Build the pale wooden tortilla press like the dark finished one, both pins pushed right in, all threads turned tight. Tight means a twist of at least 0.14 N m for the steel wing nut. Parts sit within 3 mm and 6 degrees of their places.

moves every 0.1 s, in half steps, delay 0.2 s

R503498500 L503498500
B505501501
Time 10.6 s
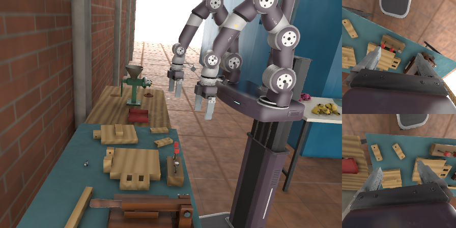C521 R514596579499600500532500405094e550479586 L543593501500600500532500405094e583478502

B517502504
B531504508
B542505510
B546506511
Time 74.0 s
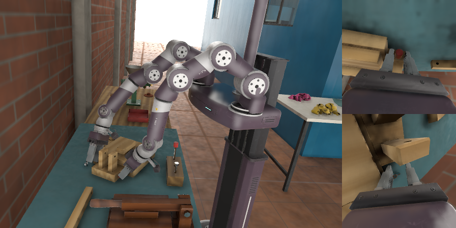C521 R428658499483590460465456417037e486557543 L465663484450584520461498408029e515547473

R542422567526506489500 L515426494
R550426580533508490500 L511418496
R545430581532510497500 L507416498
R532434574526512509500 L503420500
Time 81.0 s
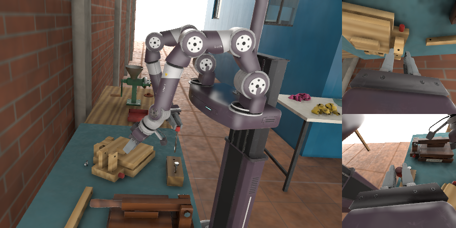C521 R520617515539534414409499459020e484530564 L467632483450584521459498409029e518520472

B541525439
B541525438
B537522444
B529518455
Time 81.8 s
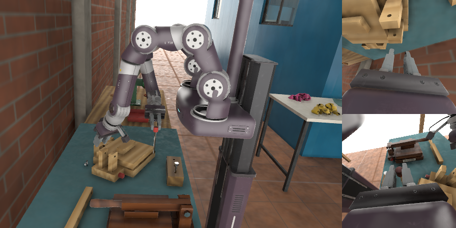C521 R495617507513535407401500486020e477530566 L435633493459584535434499425029e484519468

hold
hold
hold
hold
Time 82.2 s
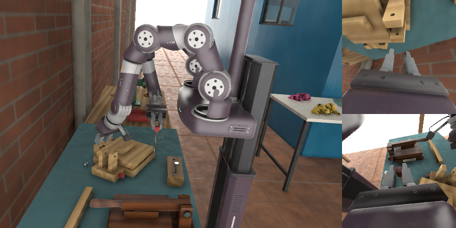C521 R497617509513534407401500486020e477530566 L437633493458584534435498424029e484519468

hold
hold
hold
R499498504501500506500 L497498508500496500471
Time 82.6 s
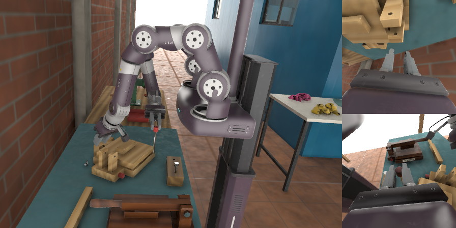C521 R496617508513535407401500486020e476530566 L436633493458584534435498424029e484519468

R497498510502498511500 L493498520502492501500
R494494521504494525500 L489504534500486503500
R492492531506486545500 L481510548500478503500
R489488542512478561500 L480520557500476503500
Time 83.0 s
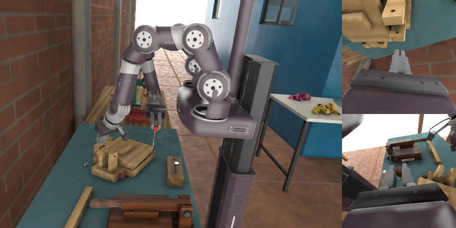C521 R495617510512536408401493485020e478528569 L435633496456584533438499421000e485521472

R482486547514472571500 L481532558500476503500
R477486550518468573500 L483540550502478504500
R474488555522464574500 L486542539502482504500
R470492563523464572500 L492532527500488503500
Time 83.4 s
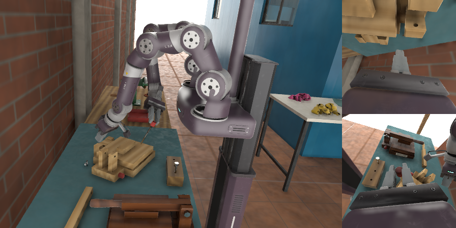C521 R492615519507547412415456469020e484519572 L431638508451583526451499413000e487527480

R470500570524464568500 L498520513499492502500
R471516583526468562500 L501510506
R471532593528472556500
R470548600530472550500 L501498498502500501500
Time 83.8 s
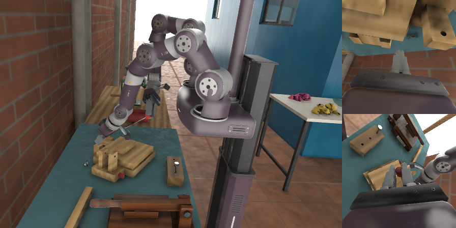C521 R485614535498565424466428439020e495508577 L429646515447582521461498408000e487536488

R469560604531470546500
R467570605530464543500
R463578600533456542500
R456582589537448540500
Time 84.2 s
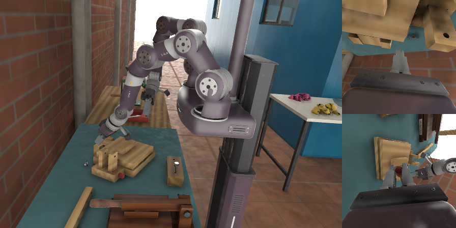C521 R478625558487577437509438422020e497515587 L429646515447582522461499408000e487537487

R448582579538440539500
R442582564537434538500
R437582548535432536500
R437574528532438531500
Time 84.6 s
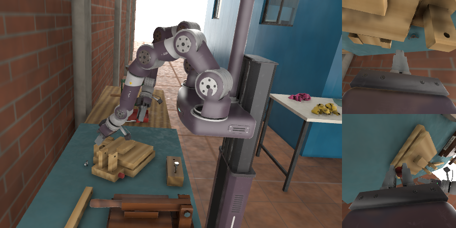C521 R467643578486587452557468425020e491530591 L429646515447582522461499408000e487536487

R443562512526444525500
R458544503520460517500
R474524498512476511500
R488510496
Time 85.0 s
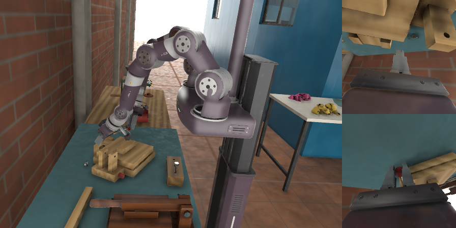C521 R454659583487593465589495456020e485543587 L429646515447582522461499408000e487536487

hold
R501498498500500500500
hold
hold
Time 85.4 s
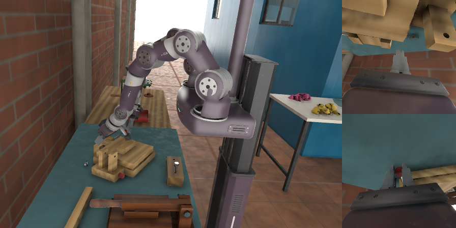C521 R451661583486594468592500462020e484544587 L429646515447582522461499408000e487536487

hold
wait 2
R504498498 L502496497
hold
R502496497
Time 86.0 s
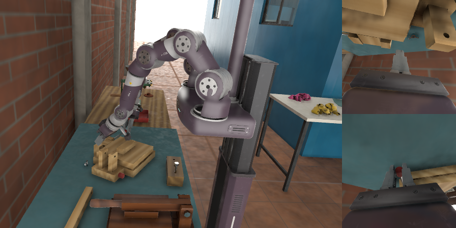C521 R451661583487594467592500462020e484544587 L429646515447582522461499408000e487536487

hold
L501498498
L500502500
L499510502
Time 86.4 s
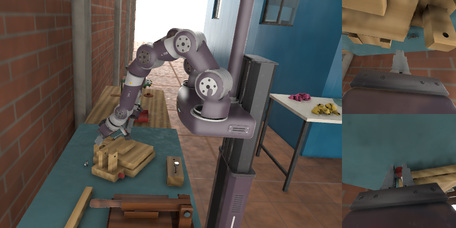C521 R451661583487594468592500462020e484544587 L429646515447582522461499408000e487536487

L494522505
L487536510
R500498500502500501500 L483544512503500500500
R499498502 L486546512
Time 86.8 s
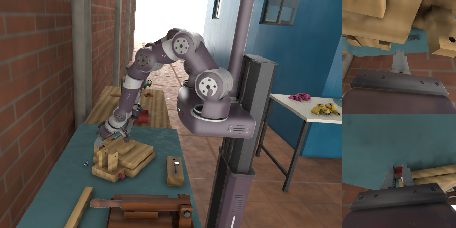C521 R451661583487594468592500462020e484544587 L427650516447582522461499408000e486539488

R497496498503500502500 L489536512
R498496493 L495524514
R496496489 L502512511
R495496486500502500500 L504502505
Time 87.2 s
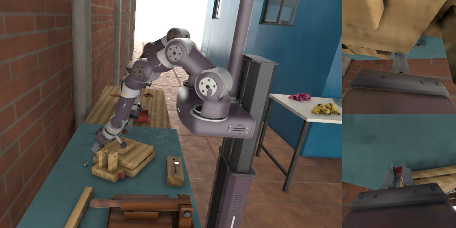C521 R450661583486594469592502462020e484544586 L424660520447582522461500408000e483551490

R497498488 L503502502
R498498489499500502500
R497498490
R499498492
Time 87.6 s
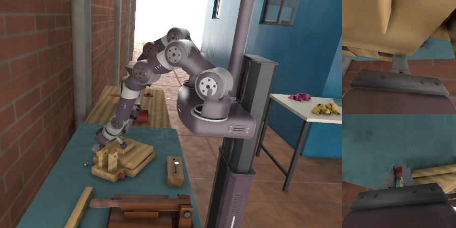C521 R449661581485594470592502461020e483543584 L424660521447582523461500408000e484552491

hold
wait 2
R497498490
R495498484 L503500500
R492498474
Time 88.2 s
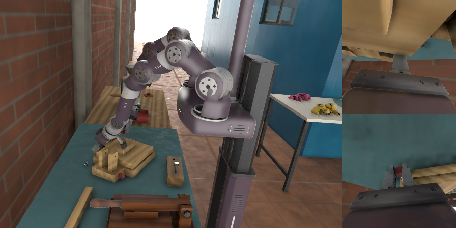C521 R449661581485594470592502461020e483543584 L424660521447582523461500408000e484552491

R490498467500500500500
R488498463
R487498460 L503500500
R486498459
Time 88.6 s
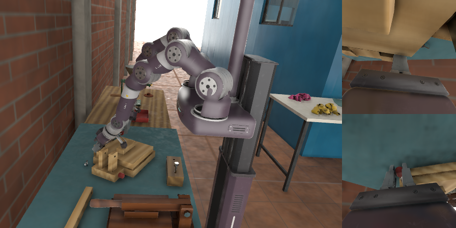C521 R447661576485594470592502461020e481543580 L424660522447582523461500408000e484552491

R486498459
R486498459
R486498462
R486498462
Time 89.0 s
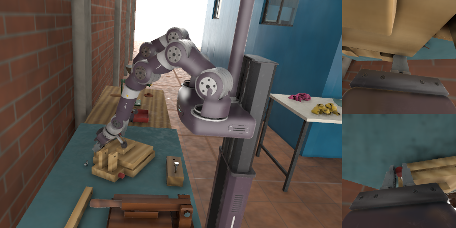C521 R444661568485594471592502461020e478543575 L424660522447582523461500408000e484552491

R484498461
R486498462
R486498465
R490498470
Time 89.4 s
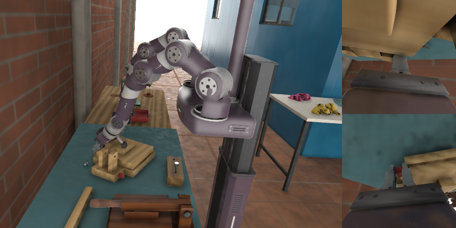C521 R441661562485594470592502461020e477543571 L424660522447582523461500408000e484552491

R492500477
R494500481
R495498486
R497498490
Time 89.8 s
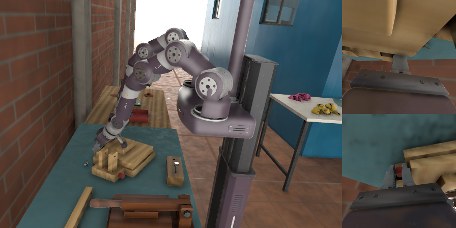C521 R439661556485594470592502461020e475543567 L424660522447582523461500408000e484552491

hold
hold
R501498496500500500513 L501498496
R502496497 L502496494
R503494500 L504486491
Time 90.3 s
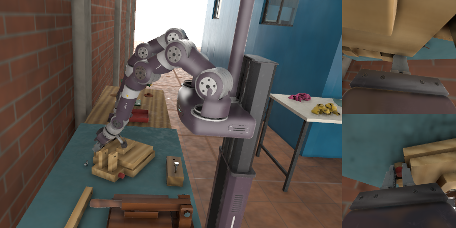C521 R438661556485594470592502461020e475543567 L424660522447582523461500408000e484552491

R503488502 L508474489
R506472505 L515458486
R508458506 L519446482501498498500
R512446504500502497500 L514442471507488498500
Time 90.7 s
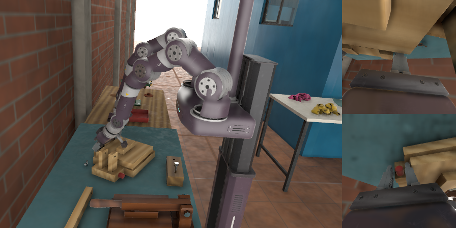C521 R438659556486594470592502461033e475540567 L425656520447582523461500408000e485546490

R519440502500504493500 L506442455512474494500
R529444492502510484500 L494448435520456490500
R540454477503516472500 L482458417528440489500
R551464466503524462500e490460473 L477470403532430487500
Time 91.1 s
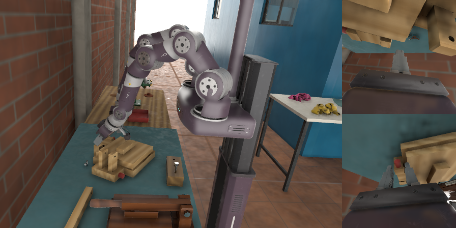C521 R442647557488595471591499459033e477528567 L427643512447582521474508404000e487533484

R562470457505528456500 L477480398535426486500
R573472450506532449500 L479488394537424488500
R580474443505538444500 L483498392536422489500
R587474437506542439500 L492512394531426486500
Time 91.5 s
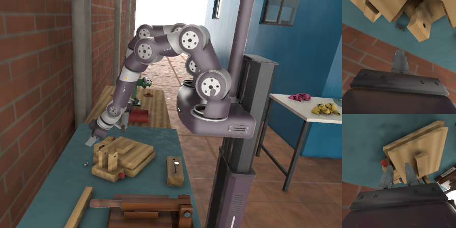C521 R453640549510596473578476442033e474520560 L422638491446583514527532409000e486529472

R589474434505542436500 L501522398524432481500
R580480440504538441500 L516530415514448475500
R566486449503532450500 L528530433507466470500
R558488453502530457500 L534530445506476469500
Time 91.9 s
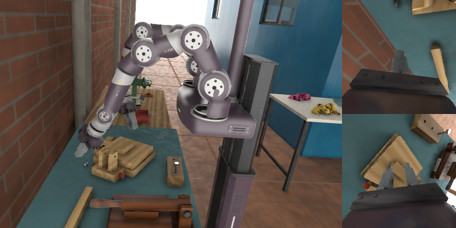C521 R471635535542585469539452422033e470521553 L421641469453588504572541445000e483531462

R550490460502526464500 L532526454503480472500
R544494465501520468500 L530522463501482476500
R537496470502518471500 L530520470501486478500
R536496472500518473500 L529518472500488480500
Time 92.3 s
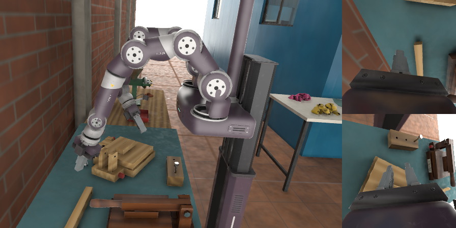C521 R483633526558571460507447416033e468526550 L427648458473596501588525461000e473530457

R536496472501518476500 L528516473500486480500
R540498467502520471500 L527520470501482478500
R560500447502532454500 L524528461503470480500
R576504429504544438500 L523534452503460482500
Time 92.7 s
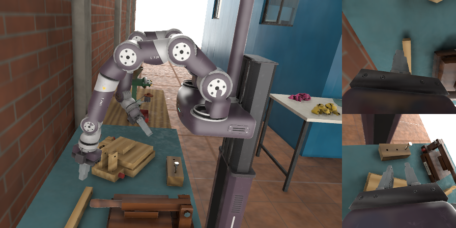C521 R491632519565559452484449416033e467532548 L433652452489599500595511471000e471534453

R580510423506548432500 L513526462503466490500
R579516424506548432500 L507514478501478496500
R573518432506544439500 L502504491500490500500
R559520444504538448500 L503500500
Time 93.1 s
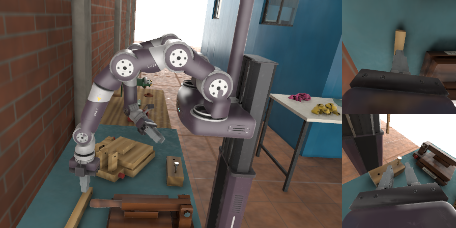C521 R507634504567529432439471427033e466552543 L436659443500600501600500496000e470541447

R540518463502528464500 L502498501499500502500
R524512478502516481500 L502498501
R512506491502508491500
R504502498
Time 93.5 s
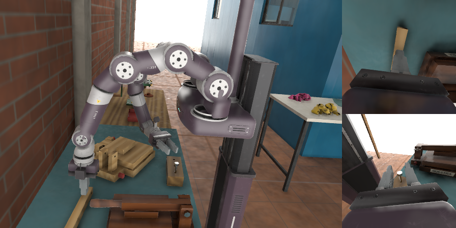C521 R518638493556509418417497444033e470567538 L436659443500600501600500498000e470541447

hold
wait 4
R503500502 L503500502
hold
R502498501
